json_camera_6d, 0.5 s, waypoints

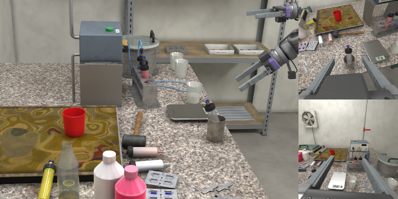R 423 -342 1747, -98 13 -14, -17 -31 93, 80. L 317 -58 1495, -77 56 30, 6 -40 91, 80. Camera 755, 4 -92 -40
{"right": {"position": [0.423, -0.342, 1.747], "rotation": [-0.079, -0.941, -0.330, -0.174, -0.313, 0.934], "gripper": 0.080}, "left": {"position": [0.317, -0.058, 1.495], "rotation": [-0.636, -0.723, -0.271, 0.064, -0.399, 0.915], "gripper": 0.080}}

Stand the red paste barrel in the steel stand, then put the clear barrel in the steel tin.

{"done": true}
